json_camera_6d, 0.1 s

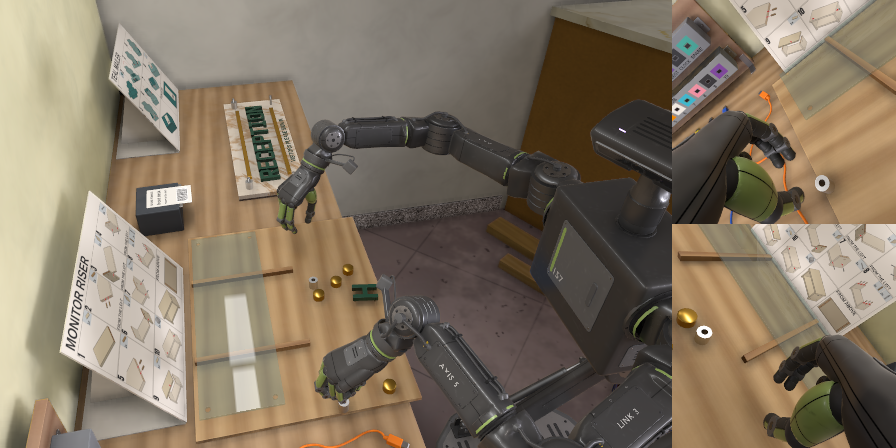R -87 -2 1366, 1 77 64, -76 42 -50, 32, tips 15 23 125, 23 71 126, 7 71 125, -10 40 66, -21 39 60. L 15 294 1015, -2 74 67, 98 -12 16, 29, tips 15 -25 125, 24 -69 126, 7 -69 126, -10 -40 66, -21 -39 59. Base. Camera 984, 1 -76 -65
{"right": {"position": [-0.087, -0.002, 1.366], "rotation": [0.652, 0.479, -0.588, -0.759, 0.419, -0.499], "gripper": 0.032, "thumb": [0.015, 0.023, 0.125], "index": [0.023, 0.071, 0.126], "middle": [0.007, 0.071, 0.125], "ring": [-0.010, 0.040, 0.066], "little": [-0.021, 0.039, 0.060]}, "left": {"position": [0.015, 0.294, 1.015], "rotation": [-0.198, -0.657, 0.727, 0.980, -0.120, 0.159], "gripper": 0.029, "thumb": [0.015, -0.025, 0.125], "index": [0.024, -0.069, 0.126], "middle": [0.007, -0.069, 0.126], "ring": [-0.010, -0.040, 0.066], "little": [-0.021, -0.039, 0.059]}, "base": [0.000, 0.000, 0.000]}

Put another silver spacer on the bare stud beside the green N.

{"right": {"position": [-0.081, 0.011, 1.353], "rotation": [0.631, 0.492, -0.600, -0.776, 0.406, -0.483], "gripper": 0.032, "thumb": [0.015, 0.023, 0.125], "index": [0.023, 0.071, 0.126], "middle": [0.007, 0.071, 0.125], "ring": [-0.010, 0.040, 0.066], "little": [-0.021, 0.039, 0.059]}, "left": {"position": [0.012, 0.291, 1.024], "rotation": [-0.202, -0.653, 0.730, 0.979, -0.121, 0.163], "gripper": 0.032, "thumb": [0.015, -0.023, 0.125], "index": [0.024, -0.071, 0.126], "middle": [0.007, -0.070, 0.126], "ring": [-0.010, -0.040, 0.065], "little": [-0.021, -0.039, 0.059]}, "base": [0.000, 0.000, 0.000]}
